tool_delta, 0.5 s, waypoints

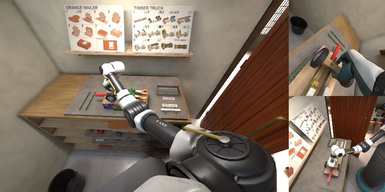R -234 533 573, 14 97 21, -99 13 6, 11, tips 15 28 124, 16 64 125, 6 45 63, -11 43 56, -22 42 51. Base. Head -33 46. Camera 689, 0 72 69, 100 0 0

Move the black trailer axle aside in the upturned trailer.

R504502520498500500489t502518494i502483494m500500500r500500500l501500500 B500500500 E503499
